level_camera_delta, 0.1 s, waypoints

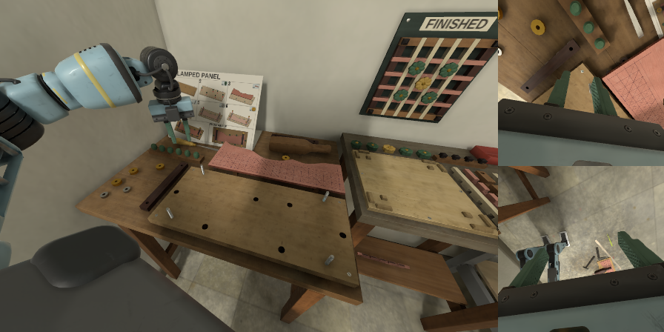R 464 273 -66, 0 100 0, 88 1 -47, 110. L -221 289 469, 0 100 -1, 94 1 35, 34. Base. Head 29 41. Camera 1227, 0 66 75, 100 0 0

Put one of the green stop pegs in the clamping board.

R500501499 L475509520502493500500 B500500500
